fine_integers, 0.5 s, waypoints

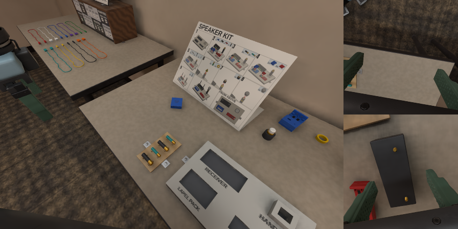R 396 -551 82, -1 0 -100, 62 78 -1, 76. L 420 360 240, -1 0 -100, 66 75 -1, 110. Base. Camera 207 10 483, 66 9 -75, 13 -99 0
39628,-55074,8170,-10356,-29577,79,7600,42031,35985,24032,-11058,-29342,76,11000,0,0,0

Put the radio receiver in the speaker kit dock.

39726,-56379,7403,-10666,-29449,90,7600,42030,35998,24027,-11057,-29339,73,11000,-8,19,0
